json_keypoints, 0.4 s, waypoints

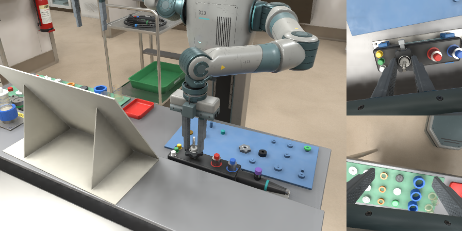R 344 -496 1131, 0 0 -100, 0 100 0, 128. L 740 169 951, 0 0 -100, 2 100 0, 32. Base. Camera 1447 462 1520, -76 -39 -52, -45 89 -1
{"right": {"points": [344.3, -496.0, 1250.8, 344.1, -569.7, 1130.7, 344.0, -421.7, 1131.0]}, "left": {"points": [739.9, 168.6, 1071.4, 740.4, 195.0, 951.4, 739.2, 142.6, 951.3]}, "base": [0.0, 0.0, 0.000]}

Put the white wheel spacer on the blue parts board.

{"right": {"points": [344.2, -495.8, 1250.9, 344.1, -569.7, 1130.8, 344.0, -421.7, 1130.9]}, "left": {"points": [739.2, 168.5, 1071.9, 739.4, 178.8, 951.9, 738.9, 158.5, 951.9]}, "base": [-0.1, 0.1, 0.000]}
